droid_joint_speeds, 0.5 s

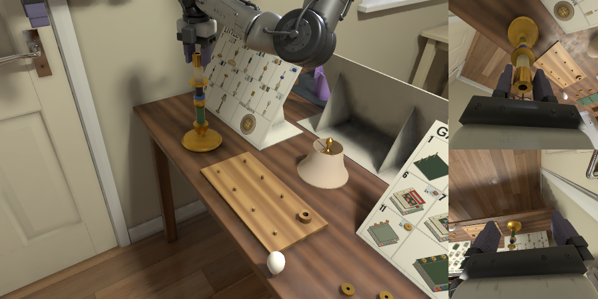R joints 50 19 -36 68 39 -104 24, 633 -226 407, 0 0 -100, 0 -100 0, 94. L joints 25 5 -74 102 26 -103 108, 282 -78 280, 0 0 -100, -50 87 0, 39. Torso joints 642. Base. Camera 688 705 615, -43 -68 -59, -85 53 0

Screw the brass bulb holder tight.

[0.00, 0.00, 0.00, 0.00, 0.00, 0.00, 0.00, 0.00, 0.00, 0.00, 0.00, 0.00, 0.00, 0.00, 0.01, 0.75, 0.000, 0.000, 0.000, 0.000]
